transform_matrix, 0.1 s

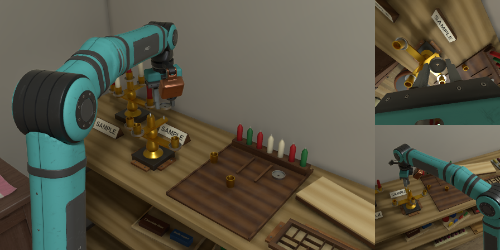R 667 341 183, 0 0 -100, 92 -40 0, 40. Camera -79 -537 782, 60 62 -51, 71 -70 -2
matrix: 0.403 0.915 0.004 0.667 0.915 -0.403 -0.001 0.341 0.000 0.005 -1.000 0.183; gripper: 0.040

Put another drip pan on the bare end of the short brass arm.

matrix: 0.399 0.917 -0.001 0.664 0.917 -0.399 0.004 0.347 0.003 -0.003 -1.000 0.184; gripper: 0.030
